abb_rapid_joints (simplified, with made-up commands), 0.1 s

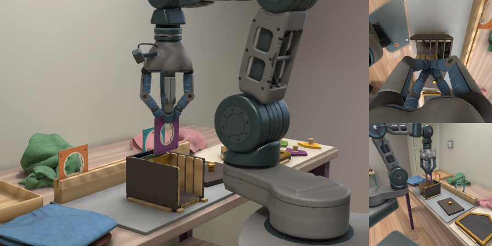R joints 44 -16 -22 122 1 80 41, 377 -222 987, 0 0 -100, 35 -94 0, 6, tips 0 -12 157, 13 0 157, 0 13 157, -11 0 157. Torso joints 495. Base. Camera 62 1061 1248, 21 -96 -21, -98 -21 2
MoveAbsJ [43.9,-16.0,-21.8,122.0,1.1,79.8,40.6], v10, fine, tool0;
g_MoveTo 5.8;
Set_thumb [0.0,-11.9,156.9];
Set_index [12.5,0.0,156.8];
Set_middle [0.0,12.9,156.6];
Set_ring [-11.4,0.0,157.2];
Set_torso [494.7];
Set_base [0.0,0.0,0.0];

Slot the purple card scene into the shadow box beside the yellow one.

MoveAbsJ [44.0,-15.7,-21.6,121.8,0.3,79.8,41.0], v20, fine, tool0;
g_MoveTo 0.0;
Set_thumb [0.0,-7.3,154.6];
Set_index [4.3,0.0,153.0];
Set_middle [0.0,5.3,153.2];
Set_ring [-2.7,0.0,152.6];
Set_base [0.3,0.0,0.0];
